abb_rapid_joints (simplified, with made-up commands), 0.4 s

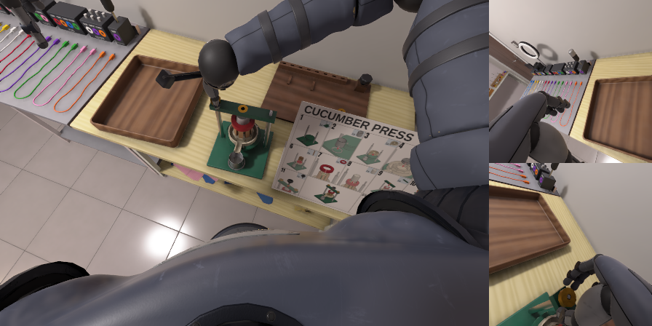R joints 102 20 -114 112 54 -70 101, 511 -14 210, 0 0 -100, 100 5 0, 34, tips 15 22 125, 24 71 126, 7 71 126, -10 41 62, -21 39 57. L joints 96 54 -68 108 67 -99 62, 552 269 430, 1 0 -100, -97 -26 -1, 96, tips 15 12 123, 21 -106 124, 4 -106 125, -13 -107 122, -28 -104 102. Torso joints 767. Base. Head -12 66. Camera 108 -13 654, 40 -8 -91, -21 -98 0
T_ROB_R: MoveAbsJ [101.5,19.7,-113.8,111.6,53.7,-70.4,100.9], v10, fine, tool0;
T_ROB_R: g_MoveTo 33.7;
T_ROB_R: Set_thumb [14.9,22.3,124.5];
T_ROB_R: Set_index [24.3,70.9,125.9];
T_ROB_R: Set_middle [6.7,71.2,125.7];
T_ROB_R: Set_ring [-10.0,41.0,61.9];
T_ROB_R: Set_little [-21.3,39.2,57.0];
T_ROB_L: MoveAbsJ [95.8,54.3,-68.2,108.0,66.6,-98.7,61.7], v10, fine, tool0;
T_ROB_L: g_MoveTo 96.0;
T_ROB_L: Set_thumb [15.1,12.0,123.1];
T_ROB_L: Set_index [21.1,-105.7,124.2];
T_ROB_L: Set_middle [4.0,-106.2,125.3];
T_ROB_L: Set_ring [-12.5,-106.9,121.5];
T_ROB_L: Set_little [-28.1,-104.4,102.2];
Set_torso [766.6];
Set_base [0.0,0.0,0.0];
Set_head [-12.0,66.1];

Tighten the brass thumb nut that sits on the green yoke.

T_ROB_R: MoveAbsJ [106.3,27.5,-120.9,110.0,62.9,-36.4,55.5], v80, fine, tool0;
T_ROB_R: g_MoveTo 34.0;
T_ROB_R: Set_thumb [14.5,22.6,124.5];
T_ROB_R: Set_index [24.3,71.0,125.9];
T_ROB_R: Set_middle [6.7,71.3,125.7];
T_ROB_R: Set_ring [-10.0,41.2,65.3];
T_ROB_R: Set_little [-21.3,39.2,59.0];
T_ROB_L: MoveAbsJ [95.6,54.5,-68.2,108.1,66.6,-98.5,61.6], v10, fine, tool0;
